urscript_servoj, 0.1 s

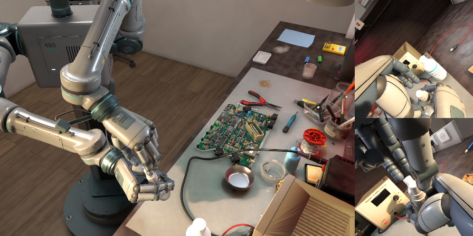R joints 83 -2 83 66 -4 21 -16, 613 319 111, 3 97 -22, 100 -3 0, 0, tips 15 41 120, 23 52 120, 7 51 121, -8 28 64, -17 31 56. L joints 153 10 18 96 82 76 -103, 605 263 179, 6 25 -97, -62 -75 -23, 35, tips 15 -23 122, 24 -73 123, 6 -73 123, -9 -32 78, -18 -32 70. Torso joints 732. Camera 1054 306 694, -76 6 -65, 7 100 0
servoj([1.4419, -0.0396, 1.4538, 1.1506, -0.0650, 0.3704, -0.2736]) # right
rq_move(255) # right
set_thumb([0.015, 0.041, 0.120]) # right
set_index([0.023, 0.052, 0.120]) # right
set_middle([0.007, 0.051, 0.121]) # right
set_ring([-0.008, 0.028, 0.064]) # right
set_little([-0.017, 0.031, 0.056]) # right
servoj([2.6783, 0.1738, 0.3137, 1.6794, 1.4395, 1.3179, -1.7973]) # left
rq_move(160) # left
set_thumb([0.015, -0.023, 0.122]) # left
set_index([0.024, -0.073, 0.123]) # left
set_middle([0.006, -0.073, 0.123]) # left
set_ring([-0.009, -0.032, 0.078]) # left
set_little([-0.018, -0.032, 0.070]) # left
set_torso([0.732])

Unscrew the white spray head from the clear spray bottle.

servoj([1.4422, -0.0401, 1.4535, 1.1497, -0.0642, 0.3698, -0.2735]) # right
set_thumb([0.015, 0.055, 0.115]) # right
set_index([0.022, 0.049, 0.119]) # right
set_middle([0.005, 0.041, 0.116]) # right
set_ring([-0.008, 0.028, 0.063]) # right
set_little([-0.016, 0.031, 0.058]) # right
servoj([2.6764, 0.1735, 0.3141, 1.6773, 1.4405, 1.3191, -1.7967]) # left
set_middle([0.006, -0.072, 0.123]) # left
set_ring([-0.009, -0.031, 0.077]) # left
